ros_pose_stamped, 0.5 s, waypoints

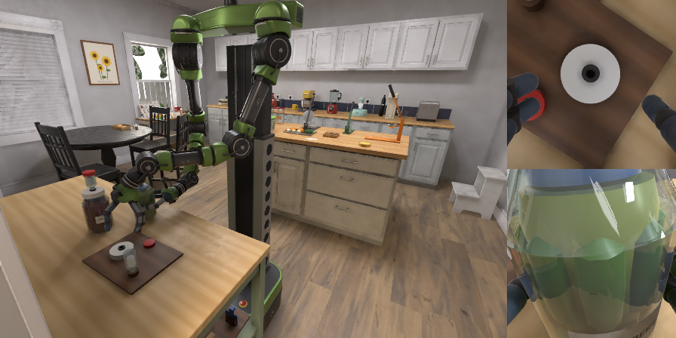R 450 -184 929, 86 -48 -17, -49 -87 0, 81, tips 0 -46 145, 12 52 147, -12 53 146. L 616 -53 951, 37 21 -90, 49 -87 0, 87, tips 0 53 146, 12 -52 146, -12 -52 147. Base. Camera 998 704 1438, -80 -49 -35, -52 85 1
right_pose: {position: {x: 0.4499, y: -0.1838, z: 0.9295}, orientation: {x: 0.739, y: -0.194, z: 0.625, w: 0.161}}
right_gripper: {position: 0.0815}
right_thumb: {thumb_x: 0.0000, thumb_y: -0.0464, thumb_z: 0.1450}
right_index: {index_x: 0.0115, index_y: 0.0515, index_z: 0.1465}
right_middle: {middle_x: -0.0115, middle_y: 0.0528, middle_z: 0.1464}
left_pose: {position: {x: 0.6159, y: -0.0529, z: 0.9507}, orientation: {x: -0.944, y: -0.249, z: -0.211, w: 0.056}}
left_gripper: {position: 0.0875}
left_thumb: {thumb_x: 0.0000, thumb_y: 0.0527, thumb_z: 0.1456}
left_index: {index_x: 0.0115, index_y: -0.0520, index_z: 0.1464}
left_middle: {middle_x: -0.0115, middle_y: -0.0518, middle_z: 0.1466}
base: {forward: 0.0000, left: 0.0000, turn_left: 0.000}

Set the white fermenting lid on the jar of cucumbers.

right_pose: {position: {x: 0.4491, y: -0.1839, z: 0.9295}, orientation: {x: 0.739, y: -0.194, z: 0.625, w: 0.161}}
right_gripper: {position: 0.0668}
right_thumb: {thumb_x: 0.0000, thumb_y: -0.0126, thumb_z: 0.1391}
right_index: {index_x: 0.0115, index_y: 0.0237, index_z: 0.1445}
right_middle: {middle_x: -0.0115, middle_y: 0.0229, middle_z: 0.1443}
left_pose: {position: {x: 0.6437, y: -0.0390, z: 0.8862}, orientation: {x: -0.967, y: -0.254, z: -0.003, w: 0.001}}
left_gripper: {position: 0.0872}
left_thumb: {thumb_x: 0.0000, thumb_y: 0.0531, thumb_z: 0.1457}
left_index: {index_x: 0.0115, index_y: -0.0523, index_z: 0.1465}
left_middle: {middle_x: -0.0115, middle_y: -0.0521, middle_z: 0.1467}
base: {forward: 0.0001, left: -0.0001, turn_left: 0.000}
